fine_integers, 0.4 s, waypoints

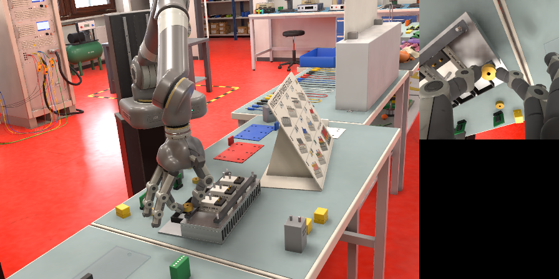R 693 -130 92, 0 1 -100, 7 -100 -1, 20, tips 0 -23 175, 30 95 176, 0 20 177, -30 95 176. Base. Camera 1642 -448 606, -87 36 -34, 41 91 -8
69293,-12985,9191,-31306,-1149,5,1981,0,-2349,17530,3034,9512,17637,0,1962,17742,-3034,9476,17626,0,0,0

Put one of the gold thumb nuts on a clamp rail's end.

69331,-12982,8583,-31308,-1157,-7,485,0,-986,17030,3034,9500,17645,0,-83,16891,-3034,9436,17644,-1,0,2
